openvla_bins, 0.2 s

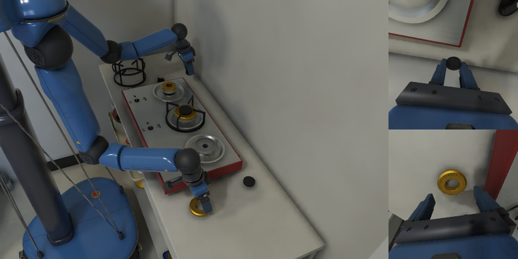R 25 236 1133, 19 64 74, -40 -64 66, 94. L -23 -295 1632, 20 64 74, -40 -64 66, 34. Base. Camera 1007, 4 -73 -68

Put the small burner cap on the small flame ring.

128 128 128 128 128 128 254 112 132 95 128 128 128 0 128 128 128
